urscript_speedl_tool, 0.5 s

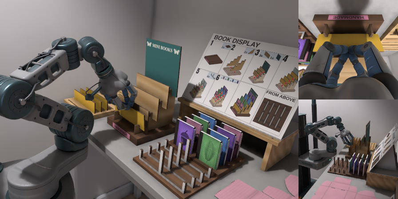R -53 371 890, 45 82 36, 1 -41 91, 5, tips 0 -13 156, 12 0 155, 0 11 155, -11 0 156. Base. Camera 492, 3 36 93, 100 -8 0

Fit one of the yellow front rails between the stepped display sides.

speedl(in_tool([0.007, -0.005, 0.002, -0.02, -0.02, 0.00]), a=5)
rq_move(214)
set_thumb([0.000, -0.013, 0.004])
set_index([0.016, 0.000, 0.004])
set_middle([0.000, 0.026, 0.007])
set_ring([-0.028, 0.000, 0.006])
set_base([0.000, 0.000, 0.000])
